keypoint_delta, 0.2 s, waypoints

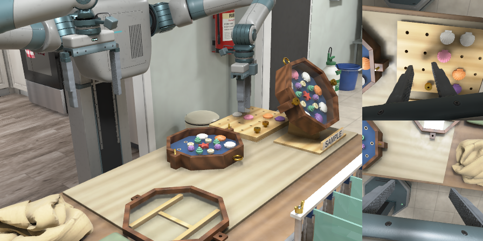R -240 300 1041, 0 100 0, -70 0 -72, 128. L 206 470 1405, 1 100 -1, 50 1 87, 42. Base. Camera 566, -2 34 94, 100 5 0

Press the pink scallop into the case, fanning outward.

R500500500500500500500500500 L519511548507500496491501507 B500500500
